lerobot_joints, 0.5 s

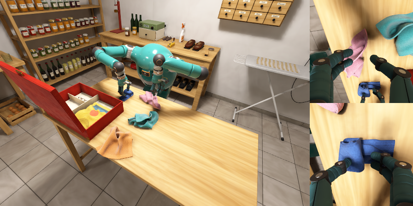R joints 128 43 -81 93 113 -90 77, 453 0 43, -20 0 -98, 98 2 -20, 39, tips 0 -29 145, 12 27 146, -12 27 146. L joints 113 88 -53 114 -69 106 48, 443 273 140, -1 -1 -100, 99 -17 -1, 35, tips 0 27 145, 12 -25 147, -12 -26 147. Torso joints 329. Base. Camera 1174 658 714, -68 -37 -63, -51 86 5
{"right_j1.pos": 128.1, "right_j2.pos": 42.8, "right_j3.pos": -80.5, "right_j4.pos": 93.5, "right_j5.pos": 112.6, "right_j6.pos": -90.4, "right_j7.pos": 76.8, "right_grip.pos": 31, "right_thumb_x.pos": 0.0, "right_thumb_y.pos": -28.7, "right_thumb_z.pos": 145.0, "right_index_x.pos": 11.5, "right_index_y.pos": 27.2, "right_index_z.pos": 146.4, "right_middle_x.pos": -11.5, "right_middle_y.pos": 27.0, "right_middle_z.pos": 146.3, "left_j1.pos": 113.1, "left_j2.pos": 88.2, "left_j3.pos": -53.2, "left_j4.pos": 114.4, "left_j5.pos": -69.0, "left_j6.pos": 106.1, "left_j7.pos": 48.2, "left_grip.pos": 28, "left_thumb_x.pos": 0.0, "left_thumb_y.pos": 26.6, "left_thumb_z.pos": 145.2, "left_index_x.pos": 11.5, "left_index_y.pos": -25.0, "left_index_z.pos": 146.9, "left_middle_x.pos": -11.5, "left_middle_y.pos": -25.5, "left_middle_z.pos": 146.7, "t1.pos": 329.5, "forward.pos": 0.0, "left.pos": 0.0, "turn_left.pos": 0.0}

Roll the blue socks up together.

{"right_j1.pos": 130.0, "right_j2.pos": 43.7, "right_j3.pos": -80.1, "right_j4.pos": 96.4, "right_j5.pos": 111.1, "right_j6.pos": -90.1, "right_j7.pos": 79.4, "right_grip.pos": 33, "right_thumb_x.pos": 0.0, "right_thumb_y.pos": -29.7, "right_thumb_z.pos": 145.0, "right_index_x.pos": 11.5, "right_index_y.pos": 29.2, "right_index_z.pos": 146.4, "right_middle_x.pos": -11.5, "right_middle_y.pos": 29.0, "right_middle_z.pos": 146.3, "left_j1.pos": 113.1, "left_j2.pos": 88.2, "left_j3.pos": -53.2, "left_j4.pos": 114.4, "left_j5.pos": -69.0, "left_j6.pos": 106.1, "left_j7.pos": 48.2, "left_grip.pos": 27, "left_thumb_x.pos": 0.0, "left_thumb_y.pos": 26.9, "left_thumb_z.pos": 145.2, "left_index_x.pos": 11.5, "left_index_y.pos": -24.8, "left_index_z.pos": 146.9, "left_middle_x.pos": -11.5, "left_middle_y.pos": -25.6, "left_middle_z.pos": 146.7, "t1.pos": 329.5, "forward.pos": 0.0, "left.pos": 0.0, "turn_left.pos": 0.0}
